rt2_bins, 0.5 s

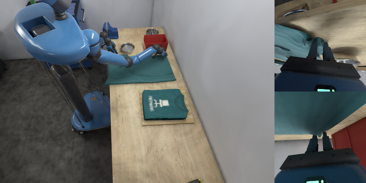R 826 -317 900, 71 -7 -70, 10 100 0, 20. L 439 34 900, 24 -41 -88, 85 52 0, 22. Base. Camera -282 -1025 1991, 41 41 -81, 73 -68 3

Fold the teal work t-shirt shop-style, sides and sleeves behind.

0 127 123 128 129 127 128 243 124 126 129 128 128 128 231 128 128 128
